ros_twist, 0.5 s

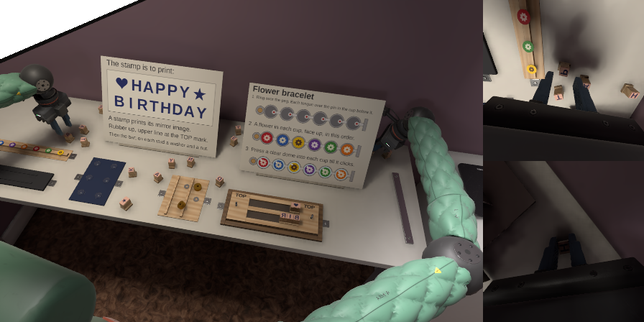R 957 -572 828, 17 40 -90, 92 -38 0, 19. L 722 503 870, 0 0 -100, 99 -12 0, 36. Camera 58 -281 1724, 62 13 -78, 24 -97 3

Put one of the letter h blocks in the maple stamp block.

right_twist: {linear: {x: 0.001, y: 0.000, z: 0.032}, angular: {x: 0.00, y: 0.00, z: 0.00}}
right_gripper: {position: 0.000}
left_twist: {linear: {x: 0.000, y: 0.000, z: 0.000}, angular: {x: 0.00, y: 0.00, z: 0.00}}
left_gripper: {position: 0.036}
